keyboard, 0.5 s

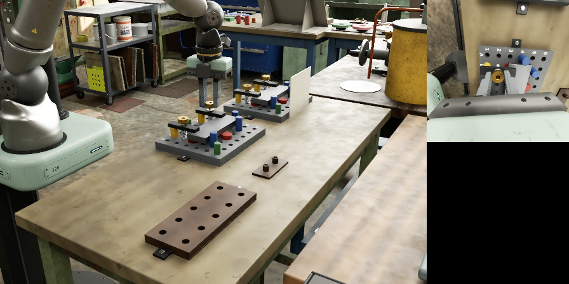R -16 400 1173, 0 100 0, 91 0 -41, 26. Base. Camera 483, -1 40 91, 100 2 0

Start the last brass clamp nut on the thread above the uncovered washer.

> e61 x26
